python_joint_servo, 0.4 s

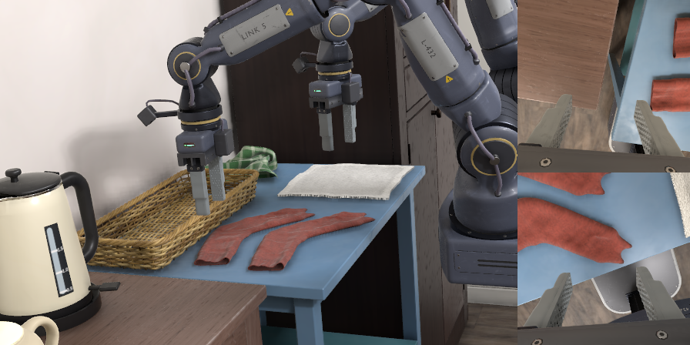R joints -54 32 -19 100 -6 61 58, 376 20 947, 1 1 -100, -30 -95 -1, 62. L joints 14 22 -5 85 -18 68 -6, 469 394 942, 0 -2 -100, 10 -99 2, 61. Torso joints 450. Base. Camera -159 1558 1337, 41 -88 -26, -91 -39 -10
right.servo_j([-0.948, 0.563, -0.335, 1.748, -0.110, 1.059, 1.012])
right.gripper.move(0.062)
left.servo_j([0.240, 0.389, -0.083, 1.478, -0.310, 1.184, -0.110])
left.gripper.move(0.061)
torso.move(0.450)
base.move(0.000, 0.000, 0.000)

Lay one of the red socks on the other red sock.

right.servo_j([-0.822, 0.723, -0.393, 1.691, -0.051, 0.907, 1.094])
right.gripper.move(0.035)
left.servo_j([0.129, 0.563, -0.079, 1.474, -0.306, 1.055, 0.138])
left.gripper.move(0.034)
